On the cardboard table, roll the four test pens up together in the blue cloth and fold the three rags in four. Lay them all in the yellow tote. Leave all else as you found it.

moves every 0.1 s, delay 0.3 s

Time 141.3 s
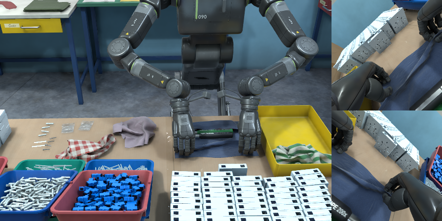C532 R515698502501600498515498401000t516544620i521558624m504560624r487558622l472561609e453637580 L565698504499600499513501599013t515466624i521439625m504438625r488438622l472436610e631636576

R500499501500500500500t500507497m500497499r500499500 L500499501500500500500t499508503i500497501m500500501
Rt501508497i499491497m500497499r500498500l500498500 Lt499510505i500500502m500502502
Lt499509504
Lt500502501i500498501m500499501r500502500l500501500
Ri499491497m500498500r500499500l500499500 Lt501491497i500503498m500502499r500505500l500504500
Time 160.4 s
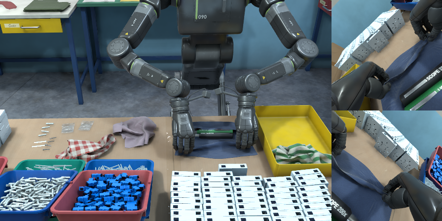C532 R515697503501600498515498401000t515542623i521554625m504554624r487549622l473552609e452637580 L564698509500600498513502599000t516455621i520441625m504443624r488445622l472443609e632639578

R500486506498500500500 L501488504
R500487505 L501488504499500500500
R500488505499500500500 L500489504498500500500
R500489506498500500500 L500490504
R500489508 L501491505498500500500
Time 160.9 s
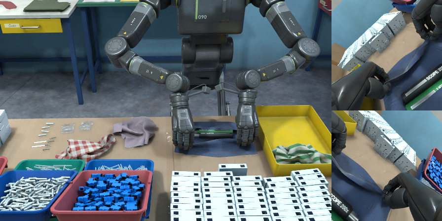C532 R515692505501600496515496401000t515542623i521554625m504553624r487549622l473552609e450636581 L564694511500600496512504599000t516455621i521441625m504443624r488445622l472443609e634638579

R500491510498500500500 L501492506498500500500
R500491510498500500500 L501493508498500501500
R500492511497500500500 L501493508498500501500
R500491510 L501494508497500500500
R499492511498500499500 L501493508497500500500
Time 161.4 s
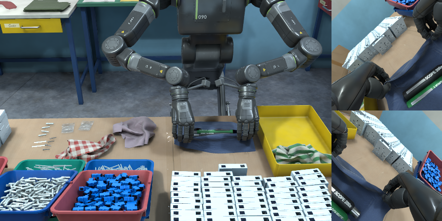C532 R515688508501600493515493401000t515542623i521554625m504553624r487549622l473552609e446635583 L564690513499600493512507599000t516455621i521441625m504443624r488445622l472443609e636638580

R500492511498500499500 L501494508497500500500
R500492511497500500500 L500493507
R500491510497500500500 L500494508498500500500
R499492511497500499500 L501494508497500500500
R500494511497499499500 L501495509497500501500
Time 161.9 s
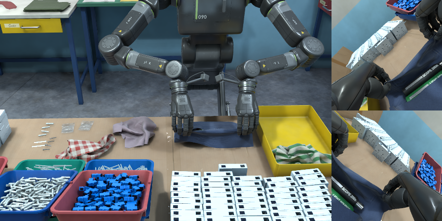C532 R515684513502599488515488402000t515542623i521554625m504553624r487549622l473552609e443635586 L564687517499599489512511599000t516455621i521441625m504443624r488445622l472443609e639639582

R500495512497500500500e493498505 L501495510497500501500
R500494512497500500500 L501494510497500500500
R499494512497500499500 L500494510497500500500
R499495513497500499500 L501495510496500500500e505499503
R500495513497500500500 L501496510496500501500
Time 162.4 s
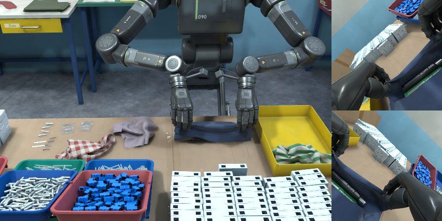C532 R515681518502598483515483403000t515542623i521554625m504553624r487549622l473552609e440635589 L565685521498599484512517598000t516455621i521441625m504443624r488445622l472443609e642639584

R500495512497500500500 L501495509497500501500
R500496512497500500500 L501496510497500500500
R499496513496500499500 L501496510497500500500
R499499514496500499500 L500497511496500500500
R499500513497500499500 L500498510496500501500
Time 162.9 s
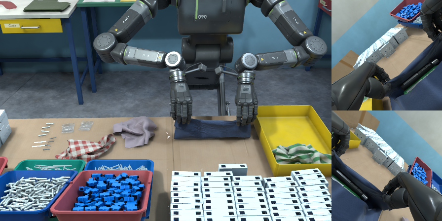C532 R514679524503597478515477404000t515543623i521554625m504553624r487549622l473552609e437636592 L565683525497597478512522597000t516455621i521441625m504443624r488445622l472443609e644640586

R500501513497500500500 L500500511497500500500
R500501513497500500500 L501500510497500500500
R500501513497500500500 L501499510497500500500
R500501513497500499500 L501499510496500501500
R500501514496500499500 L500499510496500501500
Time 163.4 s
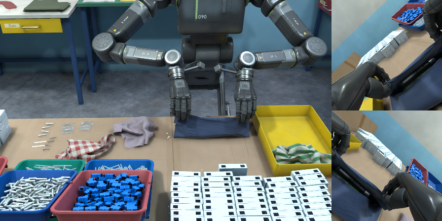C532 R514679530504596472514471405000t515543623i521554625m504553624r487549622l473552609e435638597 L565682530497596472512528595000t516455621i521441625m504443624r488445622l472443609e646642589

R500501512496500500500 L500500510497500501500
R500500508
hold
hold
hold
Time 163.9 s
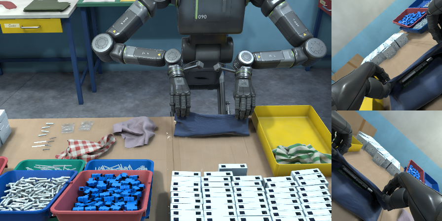C532 R514680536505594466514466407000t515543623i521554625m504553624r487549622l473552609e433640601 L565682534496594467511533594000t516455621i521441625m504443624r488445622l472443609e647644593

L500499501
hold
hold
R500497503499500499500 L501497503498500500500
R500494505497500499500 L501495505497500500500
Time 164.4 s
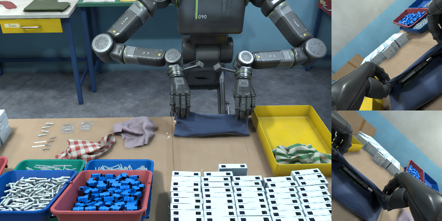C532 R514680536505594466514466407000t515543623i521554625m504553624r487549622l473552609e433640601 L565682534496594467511533594000t516455621i521441625m504443624r488445622l472443609e647644593

R500492507497500499500e496497503 L501494506496500500500
R500492507497500499500e496497502 L501494506496500500500
R499493507496500499500 L501495507496501500500
R499495508496500500500 L500496507496501500500
R500496509497500500500 L500497507497500501500
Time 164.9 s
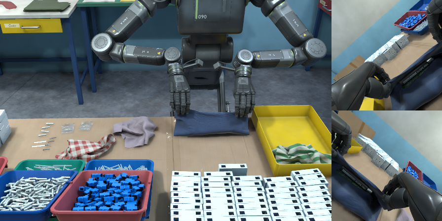C532 R514677538506593463514462408000t515543623i521554625m504553624r487549622l473552609e432639603 L565680536496592462512538592000t516455621i521441625m504443624r488445622l472443609e648645594

R500499509498500499500 L501499508497500501500e502500502
R500501509498500499500 L501500508498500500500e502500503
R500501510498500500500 L500500508498500500500e501502504
R500502510498500500500 L500501508498500500500
R499503510498500500500 L500501508497500500500
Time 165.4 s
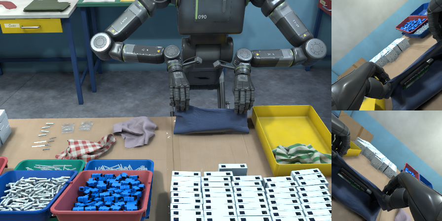C532 R514676542507590458513457411000t515543623i521554625m504553624r487549622l473552609e431640606 L565679539495590457512543589000t516455621i521441625m504443624r488445622l472443609e649645596

R499502509497500500500 L500501508
R500501510 L500501508498500501500
R500501507498500500500 L501500505
R500500503 L501500502499500500500
hold
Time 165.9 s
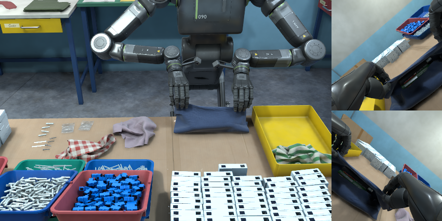C532 R514677547507589454513454412000t515543623i521554625m504553624r487549622l473552609e430641610 L565680543494589454512547588000t516454621i521441625m504443624r488445622l472443609e649647599

hold
hold
hold
R500502502 L500501502
R500506505499500499500 L500504504499500500500
R500508506498500499500 L500505505498500501500
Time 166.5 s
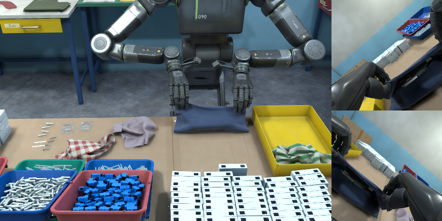C532 R514678547507588453513453413000t515543623i521554625m504553624r487549622l473552609e430642610 L565680544494588453512547587000t516454621i521441625m504443624r488445622l472443609e649648599

R500508506 L500505505497500501500
R500507506498499500500 L501505505
R500508506498499500500 L501506505498499500500
R500508505498500500500 L501505504
R500508504 L500506504498500500500
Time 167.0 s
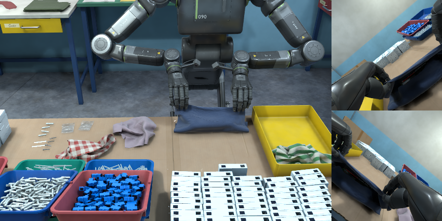C532 R514681550508587451513450414000t515543623i521554625m504553624r487549622l473552609e430643613 L565683546493587450511550586000t516454621i521441625m504443624r488445622l472443609e649649602

R500508503499500500500 L500506504
R500508502498500500500 L501506503
R500509503e501502501 L501505502499500500500
R500508503 L500506502e500501501
R500508502499500499500 L500507503499500501500e499501501
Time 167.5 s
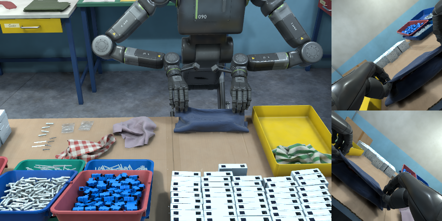C532 R514686552508585448513447416000t515543623i521554625m504553624r487549622l473552609e430645616 L565686548494585448511552585000t516454621i521441625m504443624r488445622l472443609e649651604

R500509502 L500506502
R500509502499500500500 L501506503499500500500
R500508502 L500505503
R500505502499500500500 L500503502499500500500
L500501500
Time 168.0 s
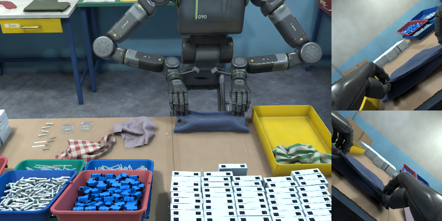C532 R514691553509584447513446417000t515543623i521554625m504553624r487549622l473552609e431646617 L565689549493584446511554584000t516454621i521441625m504443624r488445622l472443609e649652605

hold
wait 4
R500500498 L501500499
hold
hold
L501499499
